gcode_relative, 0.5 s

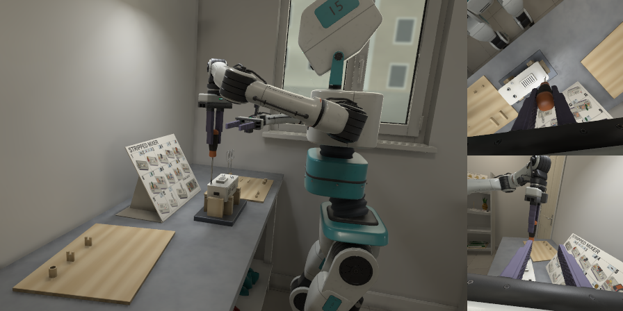R 453 -226 329, 30 95 -6, 95 -30 1, 55. L 474 31 301, -1 3 -100, 50 87 2, 29. Base. Camera 167 1175 486, 19 -96 -20, -98 -21 6

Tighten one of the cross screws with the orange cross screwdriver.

T2 G91 G1 X1.2 Y-0.9 Z11.9 A-0.4 B-0.1 C36.2 S0.5
